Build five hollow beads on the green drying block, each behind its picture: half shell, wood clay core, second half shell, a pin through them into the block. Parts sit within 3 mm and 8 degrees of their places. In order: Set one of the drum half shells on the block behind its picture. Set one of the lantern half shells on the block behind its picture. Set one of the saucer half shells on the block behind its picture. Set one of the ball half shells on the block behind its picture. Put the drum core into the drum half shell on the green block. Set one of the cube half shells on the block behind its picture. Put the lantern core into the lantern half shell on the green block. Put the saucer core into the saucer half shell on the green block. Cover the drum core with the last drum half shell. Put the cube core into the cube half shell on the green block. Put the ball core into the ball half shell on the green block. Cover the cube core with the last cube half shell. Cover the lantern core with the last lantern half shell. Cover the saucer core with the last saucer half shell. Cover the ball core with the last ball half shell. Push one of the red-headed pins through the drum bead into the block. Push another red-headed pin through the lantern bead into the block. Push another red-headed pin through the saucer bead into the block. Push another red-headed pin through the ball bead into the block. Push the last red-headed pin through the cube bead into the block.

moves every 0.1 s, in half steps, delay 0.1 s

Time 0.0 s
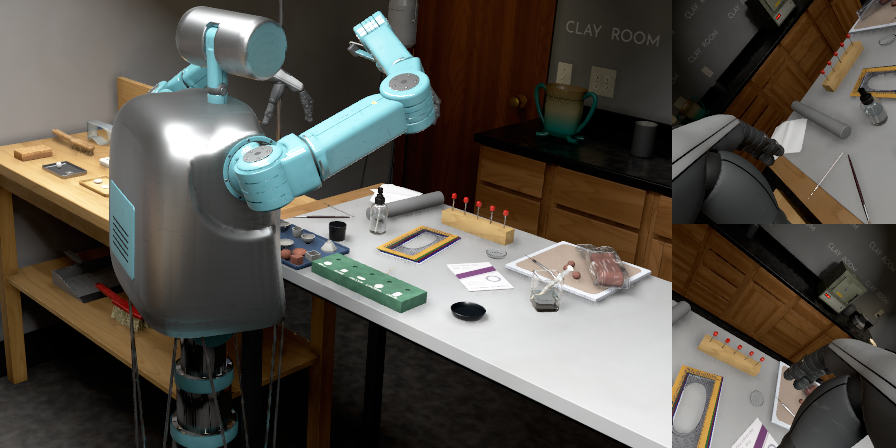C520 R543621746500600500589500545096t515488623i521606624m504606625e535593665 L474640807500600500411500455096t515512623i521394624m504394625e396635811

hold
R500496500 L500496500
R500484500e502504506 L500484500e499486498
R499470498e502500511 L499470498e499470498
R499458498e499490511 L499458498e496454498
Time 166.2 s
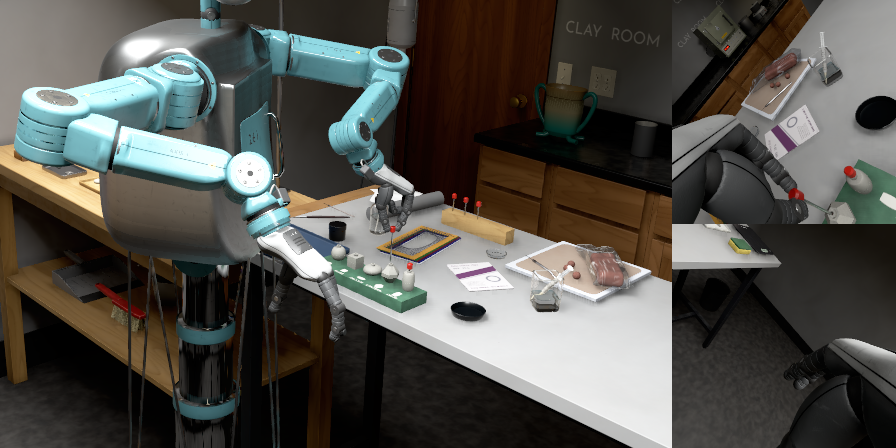C520 R493650554500600501581500442096t515488623i521606624m504606625e402584564 L535667700499600499409498459002t515466624i516442626m507456572e529598757

L500508500
L500508500
L500508500
L500506500
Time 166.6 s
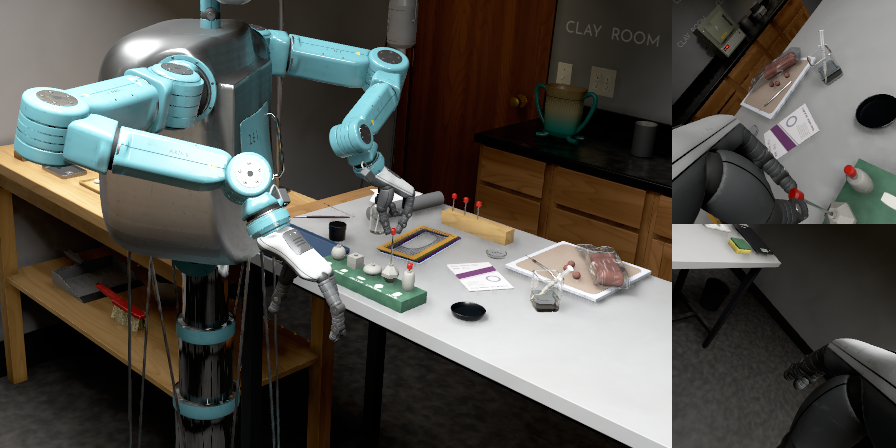C520 R493650554500600501581500442096t515488623i521606624m504606625e402584564 L535668700499600499409498459002t515466624i516442626m507456572e529599757

hold
hold
hold
L500510500
L498520501
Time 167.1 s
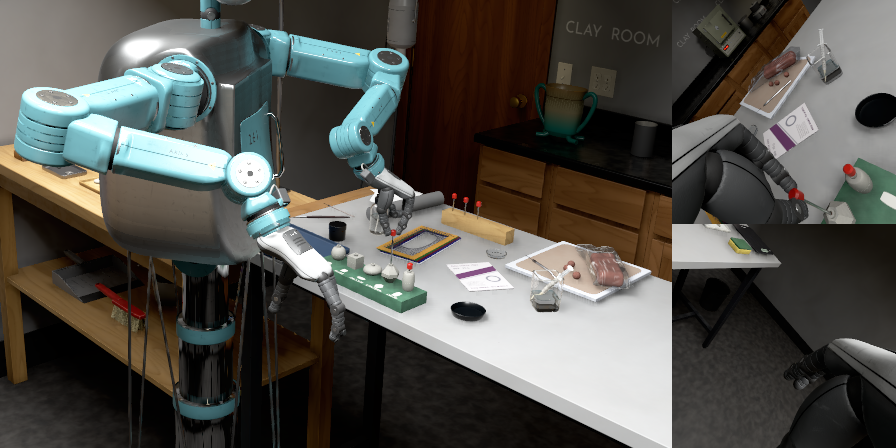C520 R493650554500600501581500442096t515488623i521606624m504606625e402584563 L535670700499600499409498459002t515466624i516442626m507456572e529600757

L498526501
L500524500499500498500
L500524500
L500526500
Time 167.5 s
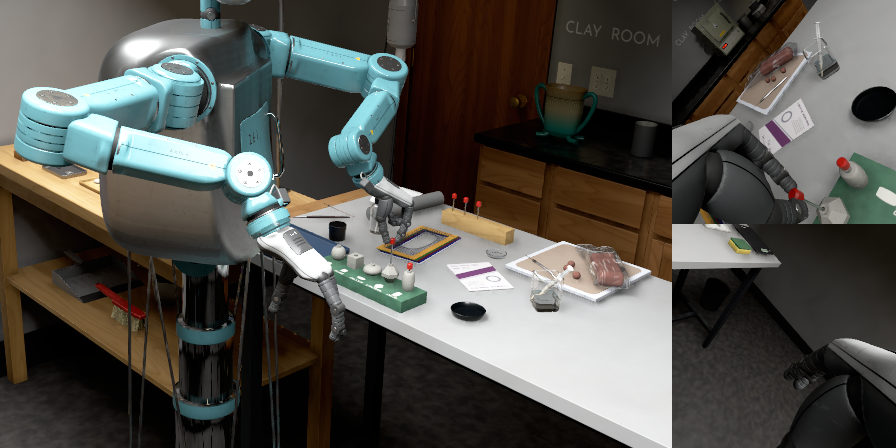C520 R493650554500600501581500442096t515488623i521606624m504606625e402584563 L535675700499600498409499459002t515466624i516442626m507456572e529603757

L500526497e499508496
L500524497
L500518500
L498514501
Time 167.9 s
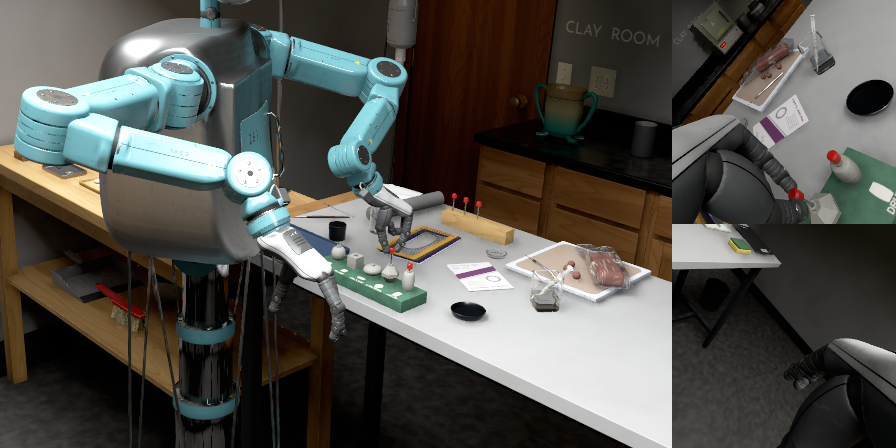C520 R493650554500600501581500442096t515488623i521606624m504606625e402584563 L535680699499600498409499459002t515466624i516442626m507456572e528605756

L500506500
hold
hold
hold
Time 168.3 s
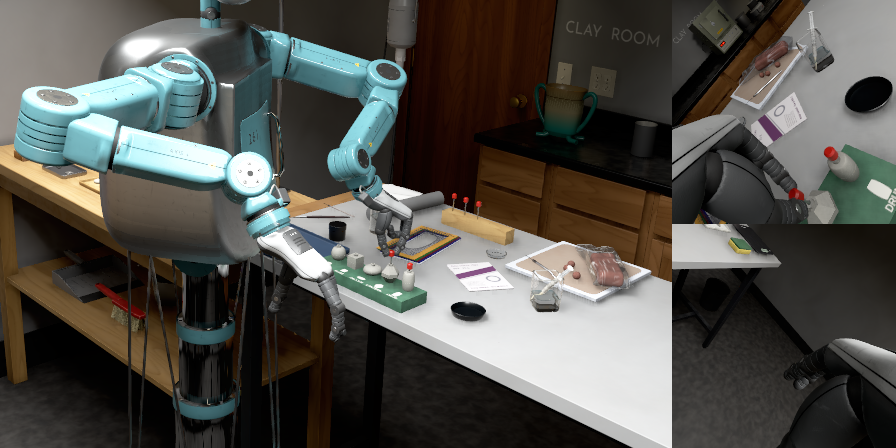C520 R493650554500600501581500442096t515488623i521606624m504606625e402584563 L535680699499600498409498459002t515466624i516442626m507456572e528606756

L500506500
L500512500
L500514500
L500510500i500501500
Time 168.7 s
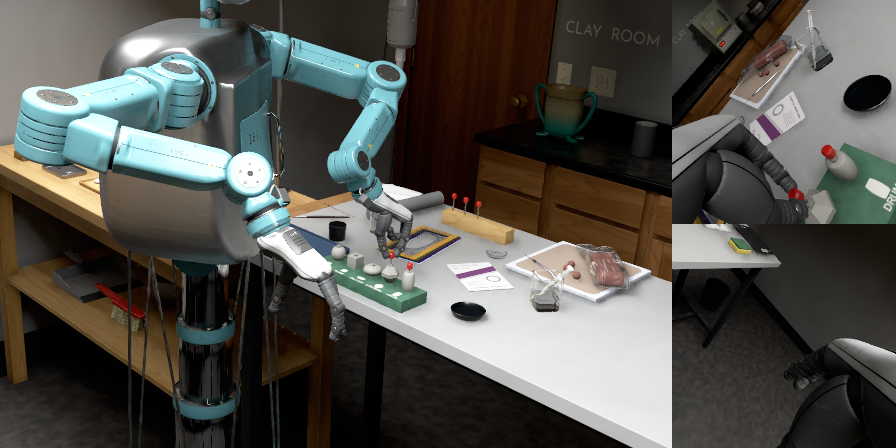C520 R493650554500600501581500442096t515488623i521606624m504606625e402584563 L535682699499600498409499459002t515466624i516442626m507456572e528607755

L498506501t500499500
Lt500501500i500499500
L500500500t500502500
Lt500503500i500498500
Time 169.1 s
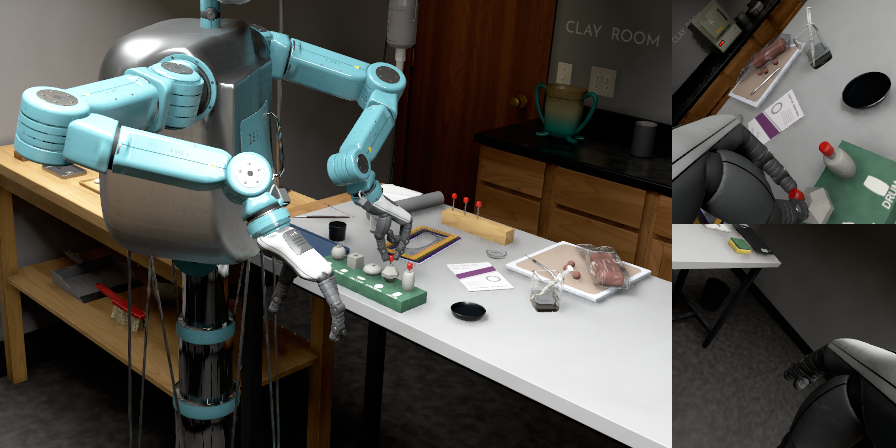C520 R493650554500600501581500442096t515488623i521606624m504606625e402584563 L535683700499600498409499459004t515467624i516441626m507456572e528607755

Lt500503500i499497500
Lt500505500i499493500m500500501
Lt500503500
Li500496500m500500502
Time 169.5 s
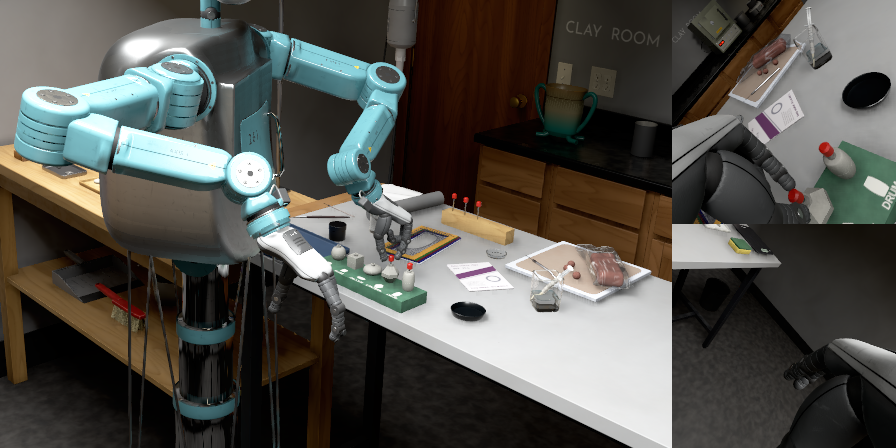C520 R493650554500600501581500442096t515488623i521606624m504606625e402584563 L535683699499600498409499459011t515472624i515436626m507456573e528607755

hold
hold
hold
L501486502
L505472509
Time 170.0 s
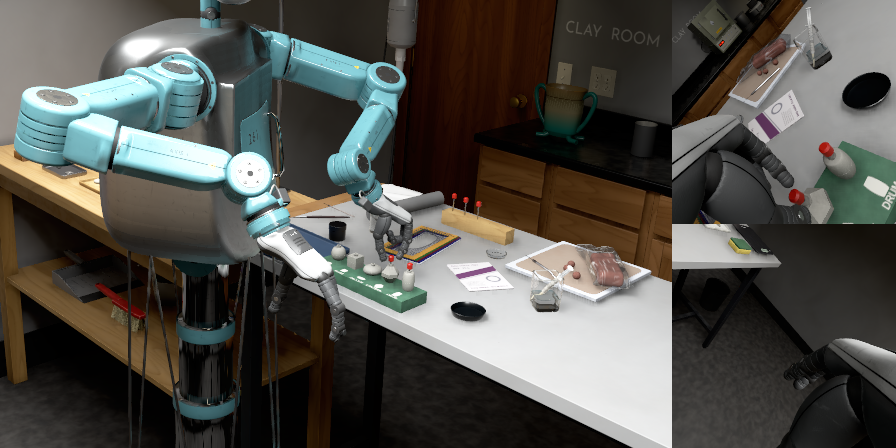C520 R493650554500600501581500442096t515488623i521606624m504606625e402584563 L535683699499600498409498459012t515472624i515435626m507456574e528607756

L519464531e504468536
L535464557e501458562
L549476579e494458582
L557490591
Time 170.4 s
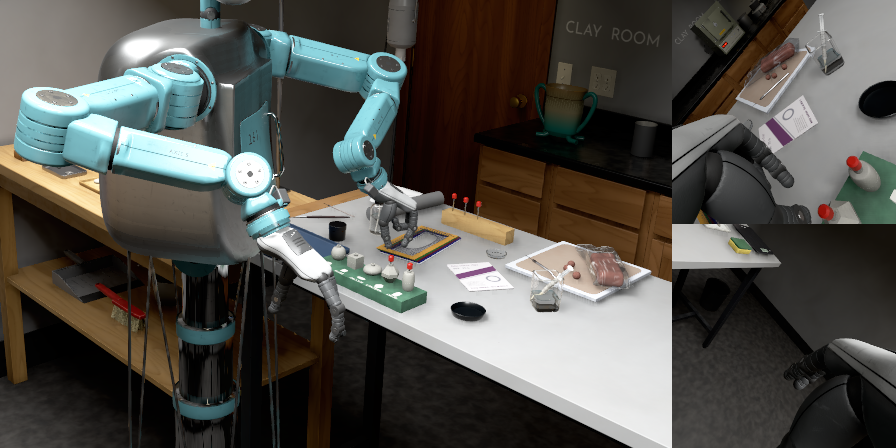C520 R493650554500600501581500442096t515488623i521606624m504606625e402584563 L540676707499600498409499459012t515472624i515435626m507456574e528599767

L560498594502502499500
L561500595
L559500597e467478578
L559500597e465478573
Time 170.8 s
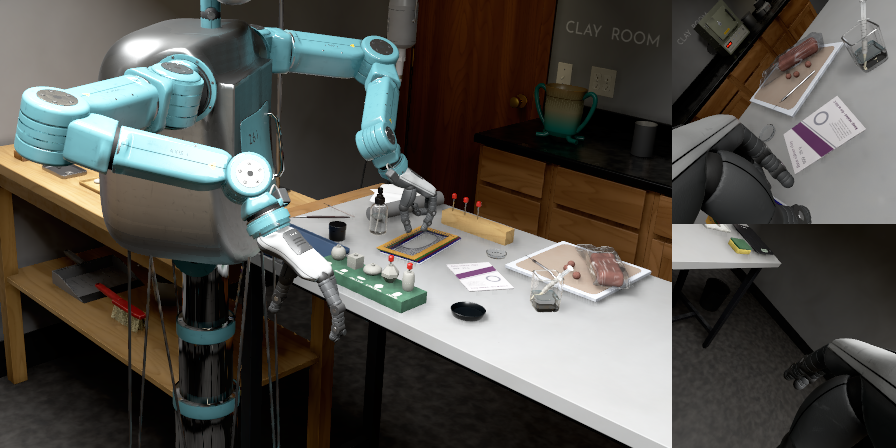C520 R493650554500600501581500442096t515488623i521606624m504606625e402584563 L553675727499600499408499460012t515472624i515435626m507456574e522595786

L560500594e466480561
L560500594
L561498595
L561498595
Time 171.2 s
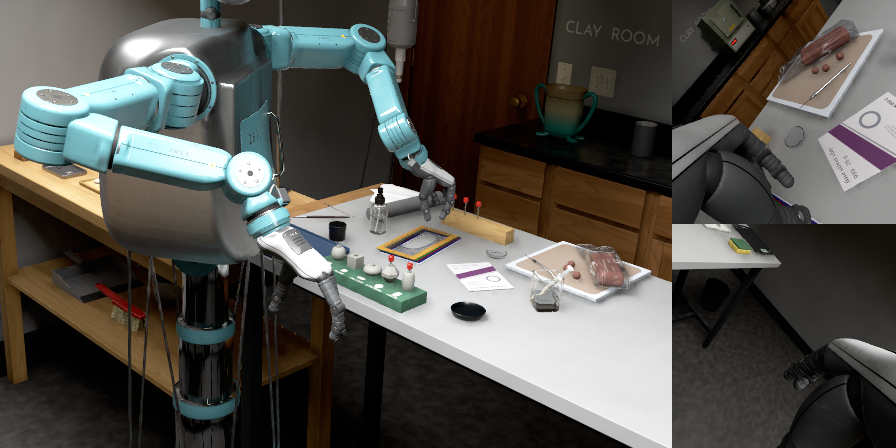C520 R493650554500600501581500442096t515488623i521606624m504606625e402584563 L565675747499600499408499460012t515472624i515435626m507456574e514592798

L560498594502500499500
L560500594e480494523
L560500594e485492516
Re503504500 L560500594
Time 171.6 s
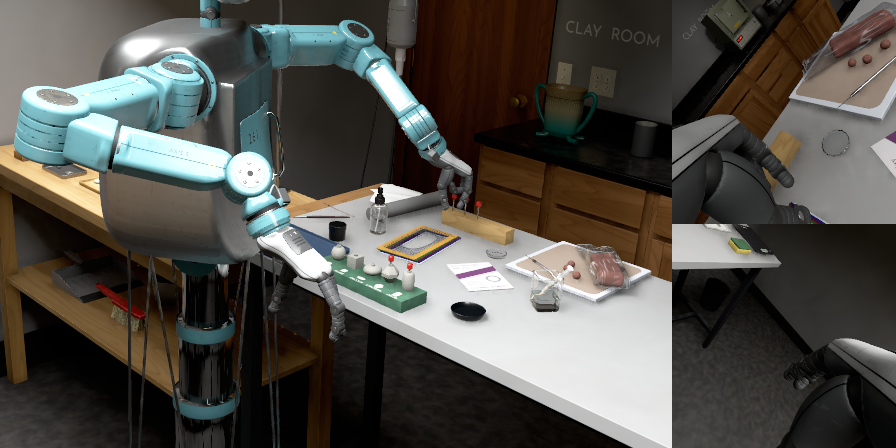C520 R493650554500600501581500442096t515488623i521606624m504606625e402583563 L578675767499600499408499460012t515472624i515435626m507456574e509590803

L558502595
L557500594e500500500
L555502585
L546508572502502499500
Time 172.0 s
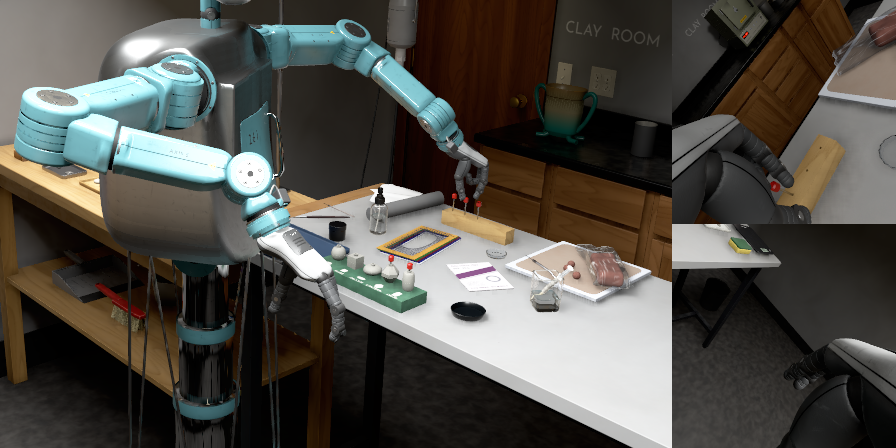C520 R493650554500600501581500442096t515488623i521606624m504606625e402584563 L590675787499600499408499460012t515472624i515435626m507456574e509591803

L530514548
L518514527
L506510510
L503504503
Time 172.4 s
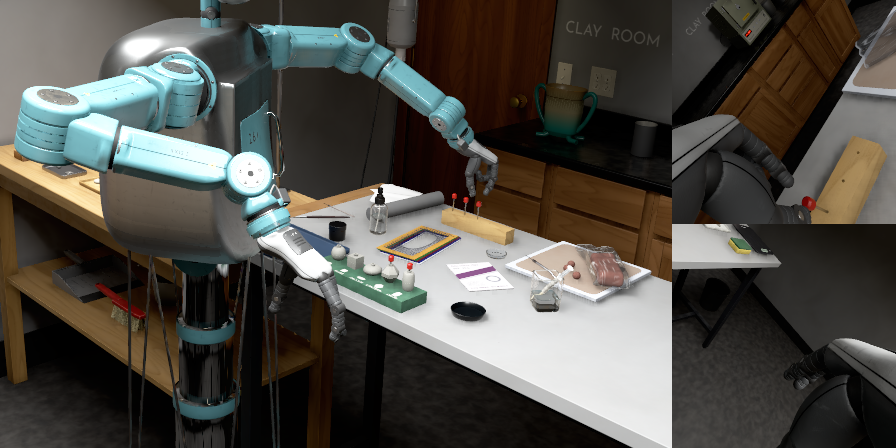C520 R493650554500600501581500442096t515488623i521606624m504606625e402584563 L596678796500600500408500461012t515472624i515435626m507456574e511594801

hold
hold
hold
L497514500
L497528500
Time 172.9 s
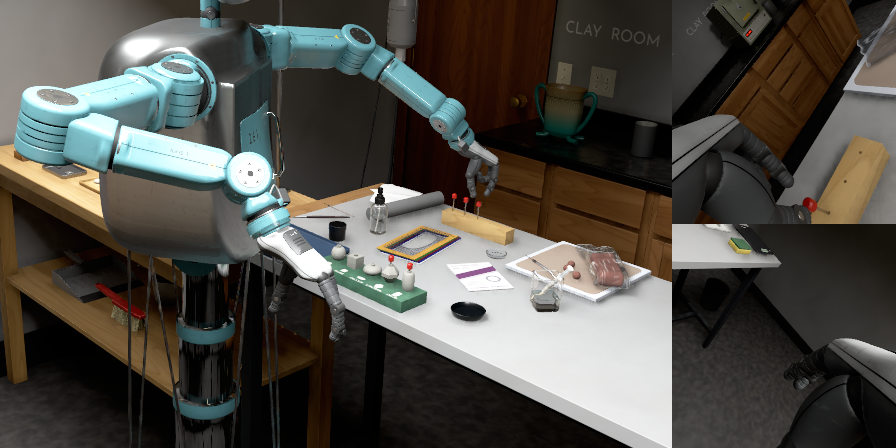C520 R493650554500600501581500442096t515488623i521606624m504606625e402584563 L596678796500600500408500461012t515472624i515435626m507456574e511594801

L498532501
L500524500
L500514500
L500506500
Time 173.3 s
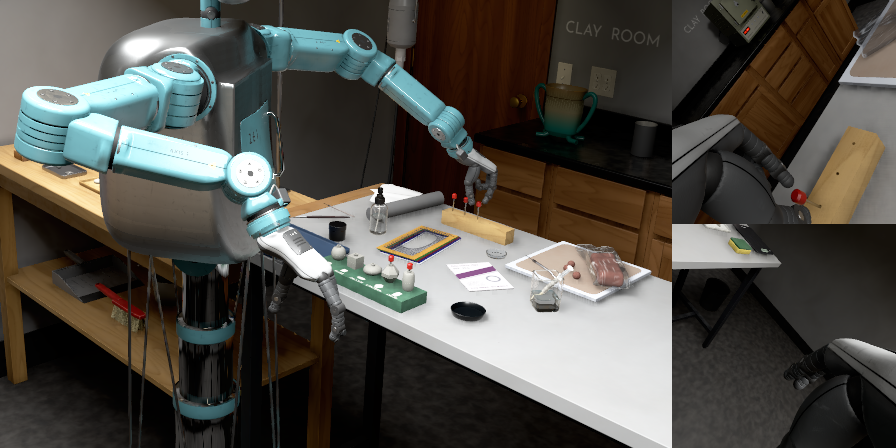C520 R494650554500600501581500442096t515488623i521606624m504606625e402584563 L595684796500600500408500461012t515472624i515435626m507456574e512597799

hold
Lt500496500i500504500
Lt500494500i500506500
Li500506500
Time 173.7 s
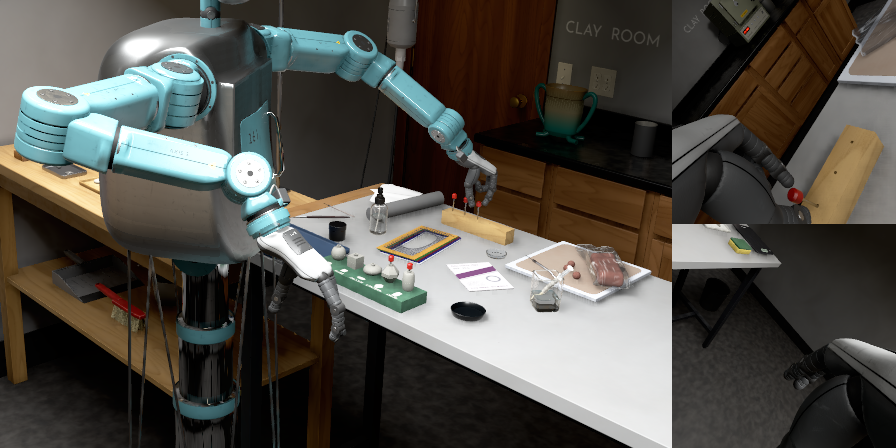C520 R493650554500600501581500442096t515488623i521606624m504606625e402584563 L595684796500600500408500461009t515471624i515436626m507456574e512597799

Lt500495500i500506500
Lt500496500i501506500
Lt500498500
Lt500498499i500503499m500500499
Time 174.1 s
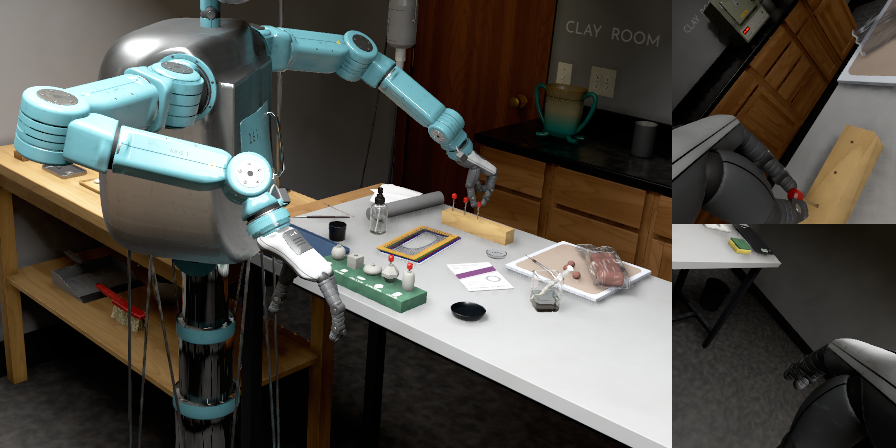C520 R493650554500600501581500442096t515488623i521606624m504606625e402584563 L595684796500600500408500461002t515466625i516442626m507456574e512597799

L500498500
L500494500m500500498
L500488500
L500482500
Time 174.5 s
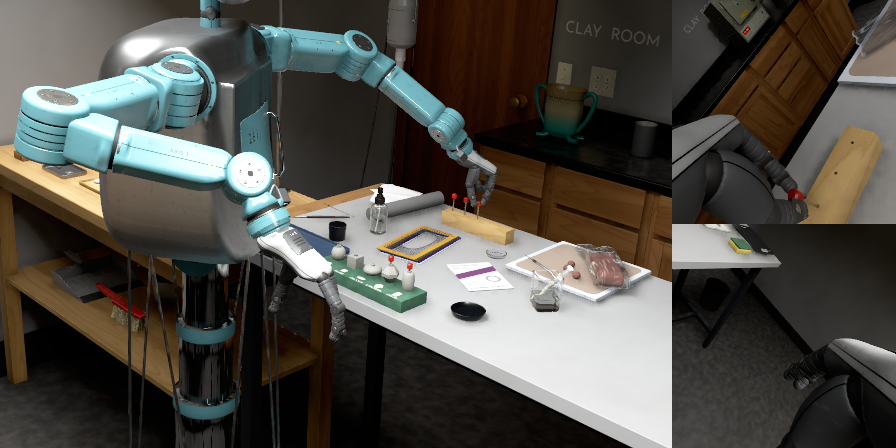C520 R493650554500600501581500442096t515488623i521606624m504606625e402584563 L596683796500600500408500461002t515466624i516442626m507456572e512597800

L500478500
L500474500
L500472500
L500470500e500478506
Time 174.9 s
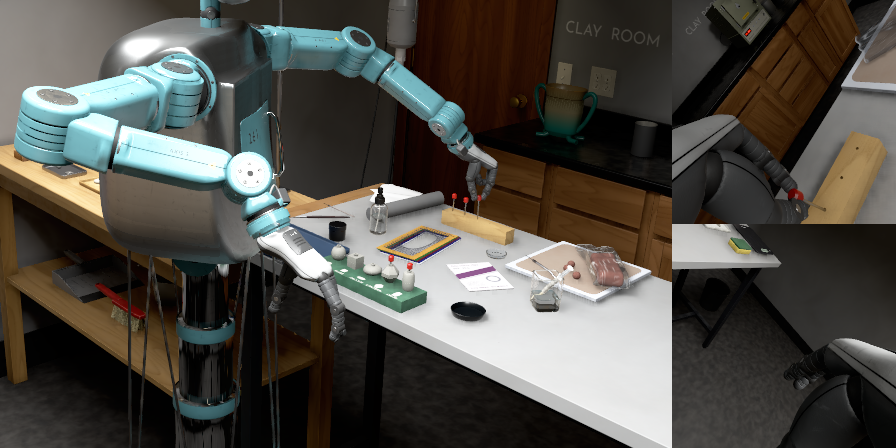C520 R493650554500600501581500442096t515488623i521606624m504606625e402584563 L595679796500600500408500461002t515466624i516442626m507456572e511594802

L500466497e494476508
L496462493
L480454477
L465446459
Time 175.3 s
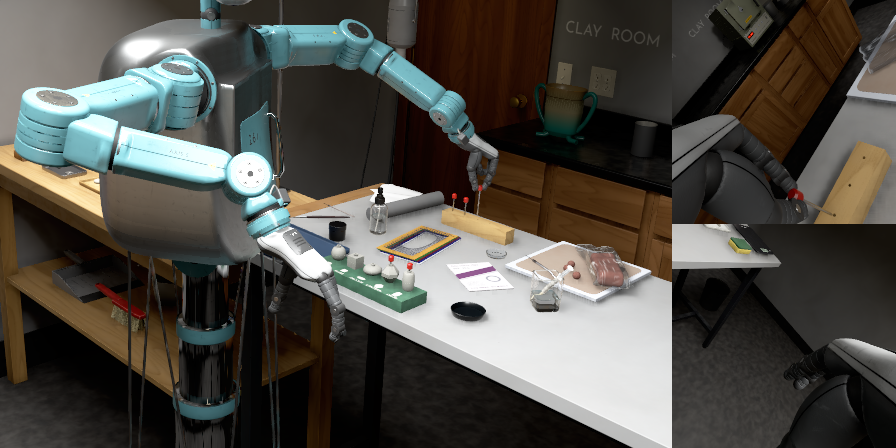C520 R493650554500600501581500442096t515488623i521606624m504606625e402584564 L595671795500600500408500461002t515466624i516442626m507456572e508589804

L448454437
L437468420
L433484413501498502500e491488511
L432496411e502492499
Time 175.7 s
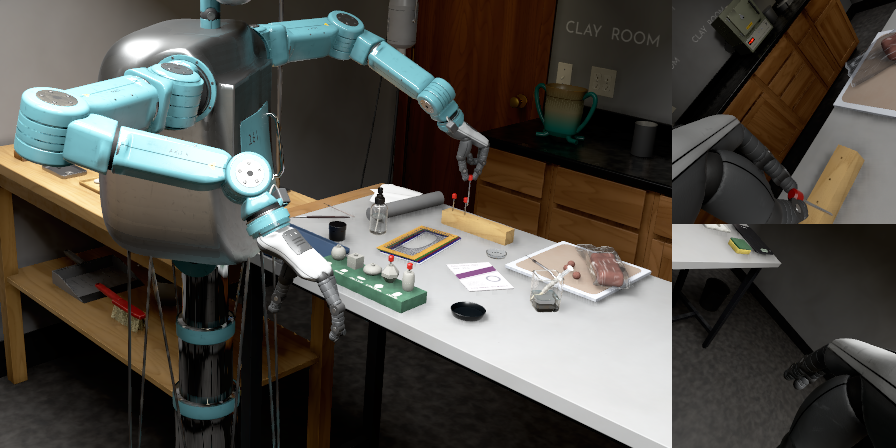C520 R493650554500600501581500442096t515488623i521606624m504606625e402584564 L583663781500600500408501461002t515466624i516442626m507456572e504586809

L432500411e508496493
L429502411498500501500e515500490
L429502411e521498482
L430502412
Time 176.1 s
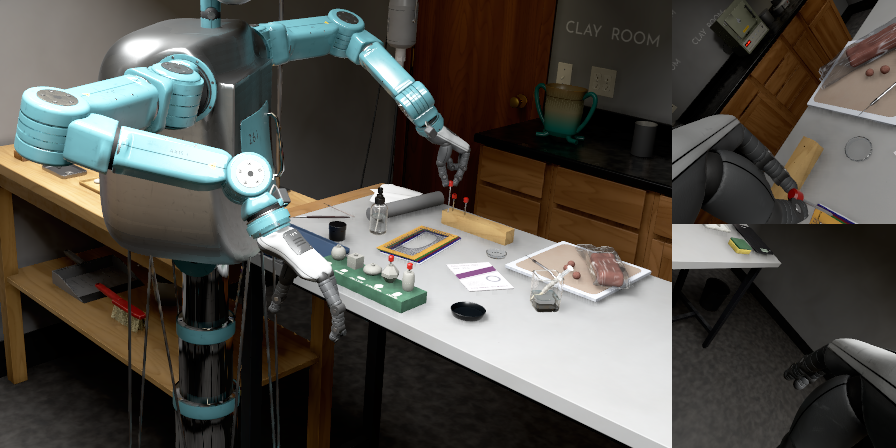C520 R493650554500600501581500442096t515488623i521606624m504606625e402584563 L569663762500600500408500460002t515466624i516442626m507456572e506585806

L432500411
L432500411
L429502411e547502444
L429500411
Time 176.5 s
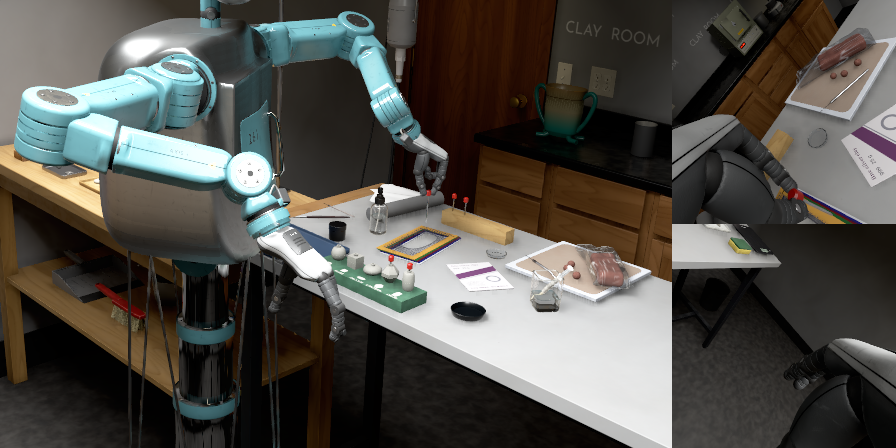C520 R493650554500600501581500442096t515488623i521606624m504606625e402584563 L554662744500600500408500460002t515466624i516442626m507456572e515586798

L430500412
L430502412
L430504412e546518403
L431508414500498500500t501498500m500500499e541524394
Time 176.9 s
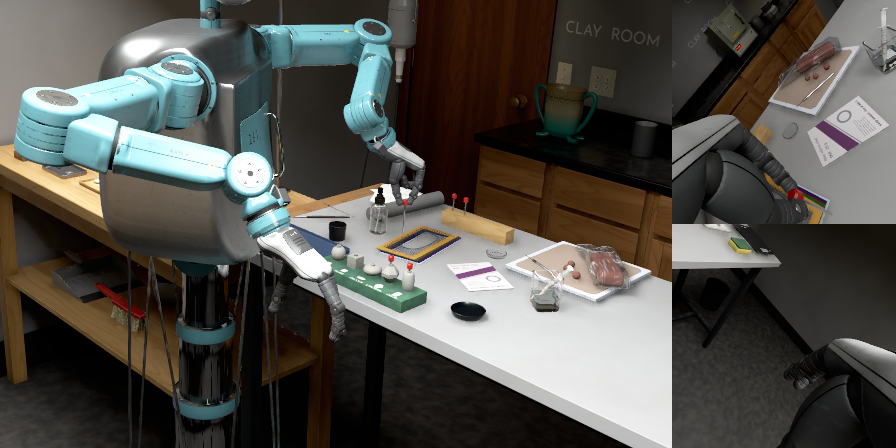C520 R493650554500600501581500442096t515488623i521606624m504606625e402584563 L539663725500600500408500460002t515466624i516442626m507456572e525590780

L438514422e530530400
L448522434e519534415
L466524458
L483524480
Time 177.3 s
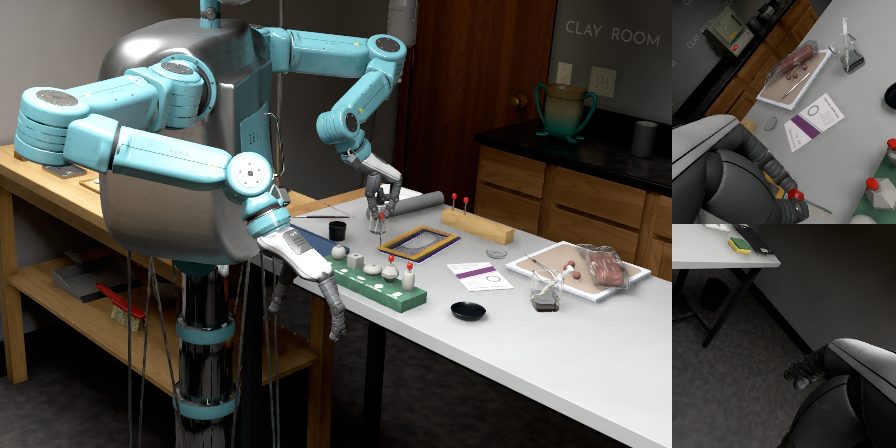C520 R493650554500600501581500442096t515488623i521606624m504606625e402584563 L527666710500600500409500459003t515467625i516442626m507456571e529596762

L495514494
L499506498
hold
hold
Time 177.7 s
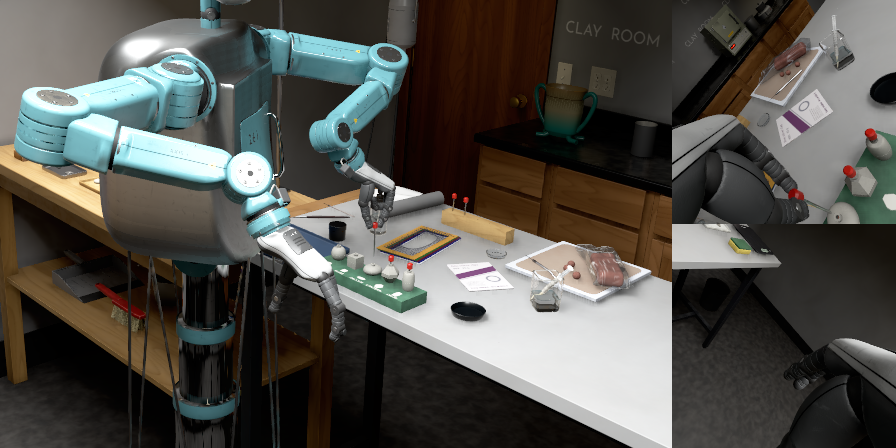C520 R493650554500600501581500442096t515488623i521606624m504606625e402584564 L526669709500600500409500459003t515467625i516442626m507456571e529598761

hold
L503510503497500505500
L505518506494500508500
L505518506495500507500
L503512503
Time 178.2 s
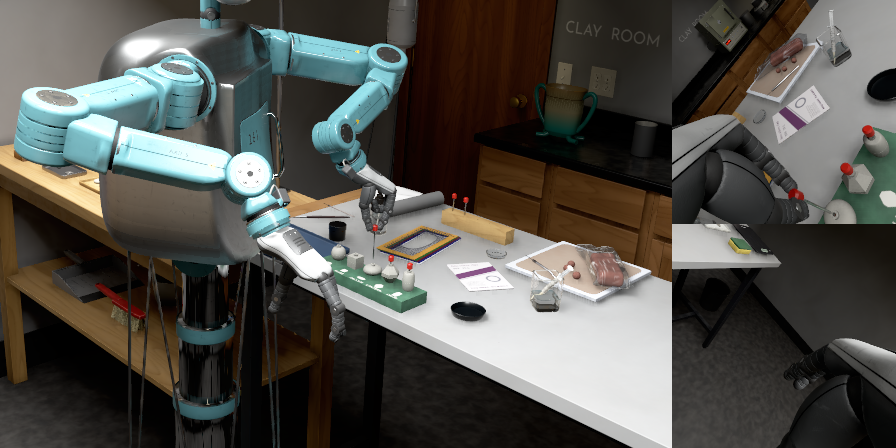C520 R493650554500600501581500442096t515488623i521606624m504606625e402584563 L527671709497600498409496459003t515467625i516442626m507456571e528599764

L500508500
L499506498
L499506498
L500506500
